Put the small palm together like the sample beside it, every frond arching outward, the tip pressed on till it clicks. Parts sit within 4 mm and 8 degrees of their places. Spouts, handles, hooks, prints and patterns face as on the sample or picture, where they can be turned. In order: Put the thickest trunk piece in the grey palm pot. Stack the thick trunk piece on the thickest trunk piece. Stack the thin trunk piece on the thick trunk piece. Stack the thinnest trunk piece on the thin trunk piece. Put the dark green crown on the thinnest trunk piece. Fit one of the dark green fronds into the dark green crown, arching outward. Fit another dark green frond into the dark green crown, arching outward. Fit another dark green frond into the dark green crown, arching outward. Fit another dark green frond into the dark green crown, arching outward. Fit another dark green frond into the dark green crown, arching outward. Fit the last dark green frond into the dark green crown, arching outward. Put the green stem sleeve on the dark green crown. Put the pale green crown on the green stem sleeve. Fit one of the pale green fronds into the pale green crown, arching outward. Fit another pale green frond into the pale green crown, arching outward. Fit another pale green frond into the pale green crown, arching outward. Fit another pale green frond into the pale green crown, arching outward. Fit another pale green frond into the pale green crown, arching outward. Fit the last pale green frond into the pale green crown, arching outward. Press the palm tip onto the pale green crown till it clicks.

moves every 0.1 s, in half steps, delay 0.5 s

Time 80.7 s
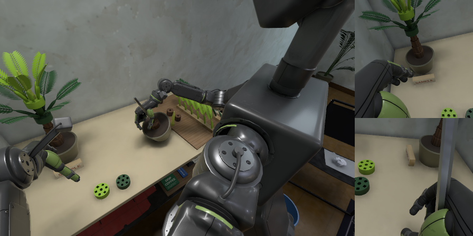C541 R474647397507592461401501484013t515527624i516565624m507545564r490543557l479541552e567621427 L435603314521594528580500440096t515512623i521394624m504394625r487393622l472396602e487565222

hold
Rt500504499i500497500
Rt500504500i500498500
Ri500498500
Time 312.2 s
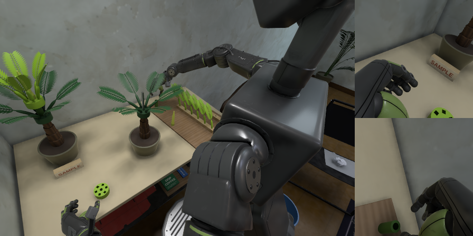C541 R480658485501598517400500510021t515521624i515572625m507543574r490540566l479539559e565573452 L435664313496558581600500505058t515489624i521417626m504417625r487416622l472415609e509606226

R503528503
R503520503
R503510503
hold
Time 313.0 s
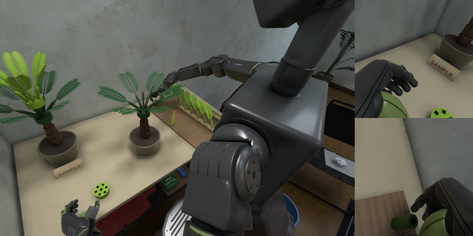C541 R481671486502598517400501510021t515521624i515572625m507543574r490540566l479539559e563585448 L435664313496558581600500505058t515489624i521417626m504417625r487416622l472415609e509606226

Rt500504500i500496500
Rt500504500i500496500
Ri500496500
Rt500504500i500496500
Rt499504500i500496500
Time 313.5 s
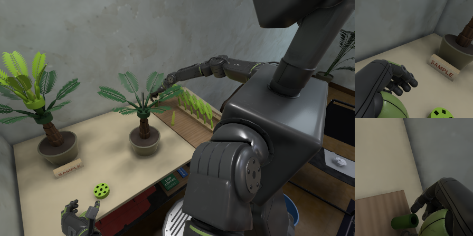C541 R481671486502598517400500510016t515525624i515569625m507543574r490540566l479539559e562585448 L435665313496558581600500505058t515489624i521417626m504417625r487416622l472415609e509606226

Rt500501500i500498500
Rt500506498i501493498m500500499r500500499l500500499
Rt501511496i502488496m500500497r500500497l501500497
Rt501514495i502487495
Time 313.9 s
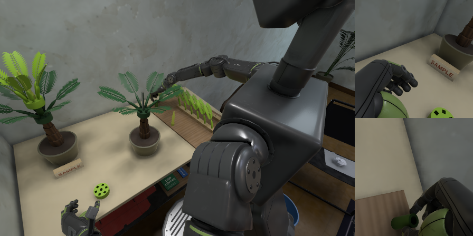C541 R481671486502598517400500510009t515530624i515565625m507543574r490540566l479539559e562585448 L435665313496558581600500505058t515489624i521417626m504417625r487416622l472415609e509606226

Rt501514496i502487496m500500497r500500497
Rm500500497r500500497l501501497
Rm500500497
Rm500500497r500500497
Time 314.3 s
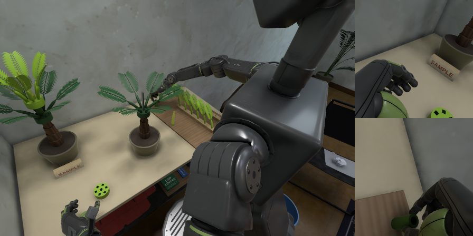C541 R481671486502598517400500510007t515531624i515564625m507543573r490540565l479539559e562585448 L435665313496558581600500505058t515489624i521417626m504417625r487416622l472415609e509606226

Ri502486496m500500497r500500497l500500498
R501496498
R501484498m500500497r500501497l500500498
R503470499
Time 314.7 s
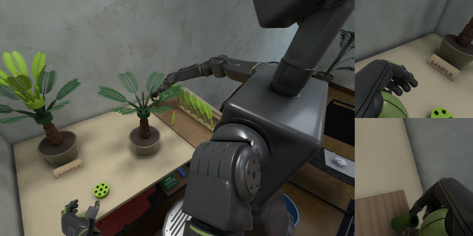C541 R481671486502598517400500510006t515532624i515563625m507543570r490540562l479539555e562585448 L435664313496558581600500505058t515489624i521417626m504417625r487416622l472415609e509606226

R504454500t501511497i502489496m500500497l500501499e507458514
R503442497t500506498i501493498m500501498r499501499e509448515
R501420492t500505499i501494499m500501499r499502499l500501500e513432516
R504404486m500501501r499501500e523424517
R502390481i501493498e529430515
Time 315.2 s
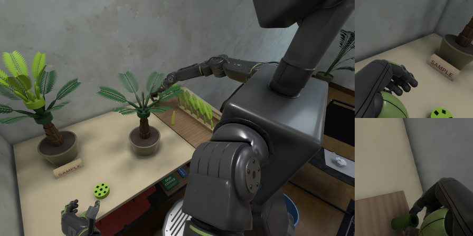C541 R481670486502598517400500510006t515532624i515563625m507543566r490540558l479540553e563584449 L435665313496558581600500505058t515489624i521417626m504417625r487416622l472415609e509606226

R500386476t501508498i501491497
R495382472t501510497i501490497m500500499l500501500
R495386467t501511497i502490497r500501499l500501499
R491388461t501513496i502488496e509436493
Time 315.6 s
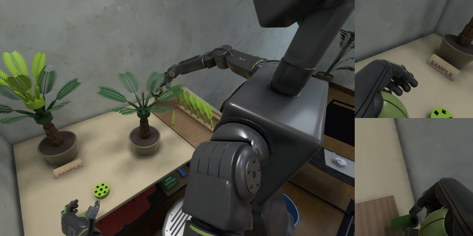C541 R481658485502598518400500510007t515531624i515563625m507544563r490542557l479541552e565572452 L435665313496558581600500505058t515489624i521417626m504417625r487416622l472415609e509606226

R489390454t501514496i502487496e503434488
R488396447t501511497i502489497e502440486
R484398441t500510497i501491497e496444483
R483404434t500508498i501492498e489448480
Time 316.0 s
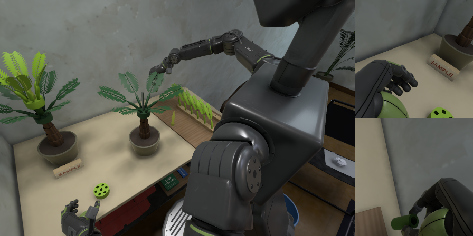C541 R480633480502598518400500510007t516531624i515563625m507545564r490542557l478541552e572557454 L435664313496558581600500505058t515489624i521417626m504417625r487416622l472415609e509606226

R481410428t500505499i500494499e486448477
R479420417m500500501r500500501l501500501
R481428409l501499501
R481442402i501494498m500500502r500499501
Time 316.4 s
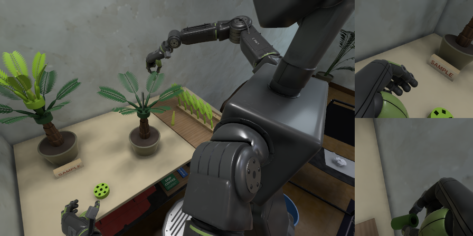C541 R478609470502598518400500510007t516532624i515563625m507545563r490543556l478542551e574543452 L435664313496558581600500505058t515489624i521417626m504417625r487416622l472415609e509606226

R482454396t500506498i501493498e469454460
R486468391i501494498l500500501e467454455
R488482392
R493496405i501493498
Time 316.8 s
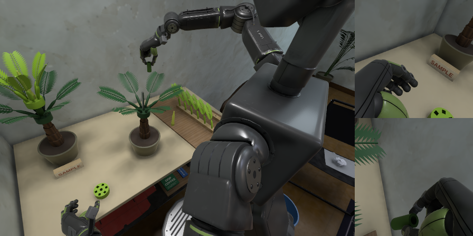C541 R473590454501598518400500510007t516531624i515563626m507544563r490543556l478542551e572531447 L435664313496558581600500505058t515489624i521417626m504417625r487416622l472415609e509606226

R497504422498502499500i501494498
R500506445t500505499
R502506466500500500500
R505502485
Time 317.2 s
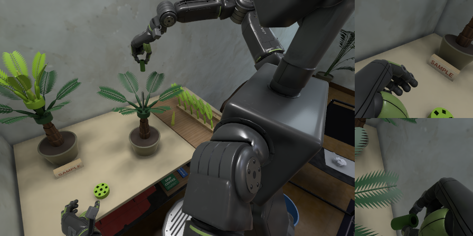C541 R468580431502598518400500510007t516531624i515563625m507544565r490542557l479541552e566521439 L435665313496558581600500505058t515489624i521417626m504417625r487416622l472415609e509606226

R504500495
hold
hold
hold
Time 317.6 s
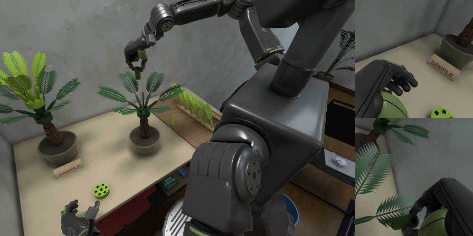C541 R467580414502599517401500511007t516531624i515563625m507544565r490542557l478541553e560517432 L435665313496558581600500505058t515489624i521417626m504417625r487416622l472415609e509606226

hold
R504498502
hold
hold
hold
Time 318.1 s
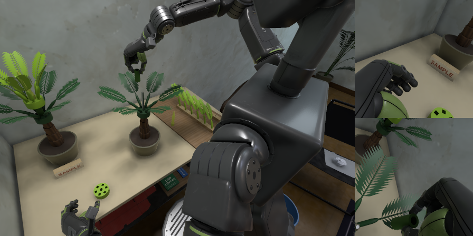C541 R467581412502598517401500510008t516531624i515563625m507544565r490542557l478541553e559517431 L435665313496558581600500505058t515489624i521417626m504417625r487416622l472415609e509606226

R509498489e501488492
R517498475
R521498466
R522500459
R523500458
R523504462
R518510473498500499500
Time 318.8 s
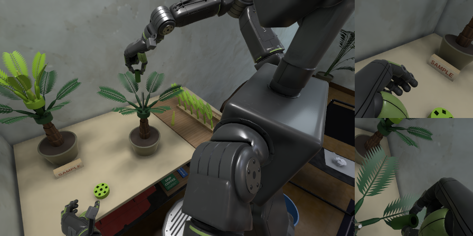C541 R468581410502598517401500511008t516531624i515563625m507544565r490542557l478541553e559516431 L435664313496558581600500505058t515489624i521417626m504417625r487416622l472415609e509606226

R512512483
R508508492
hold
Re499496493
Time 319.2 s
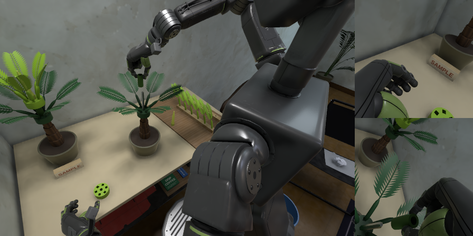C541 R472581401502598517401500510008t516531624i515563625m507544565r490542557l478541553e560513428 L435665313496558581600500505058t515489624i521417626m504417625r487416622l472415609e509606226

hold
hold
R503500499
R503504499
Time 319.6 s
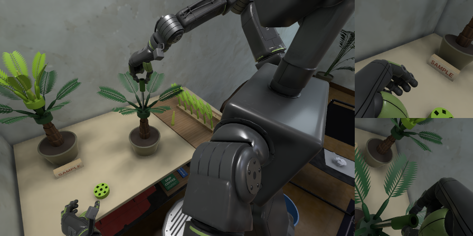C541 R474584398502599517401501510008t516531624i515563625m507544565r490542557l478541553e559512427 L435665313496558581600500505058t515489624i521417626m504417625r487416622l472415609e509606226

R503508499
R502508501
R502508501
R503510499
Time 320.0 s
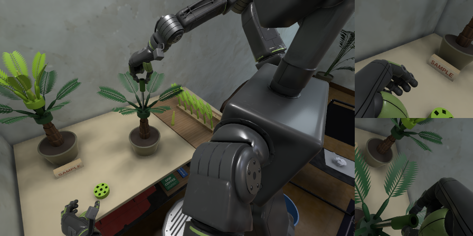C541 R474584398502599517401501510008t516531624i515563625m507544565r490542557l478541553e559511427 L435665313496558581600500505058t515489624i521417626m504417625r487416622l472415609e509606226

R503510499
R504508502
R504508502
R504510502
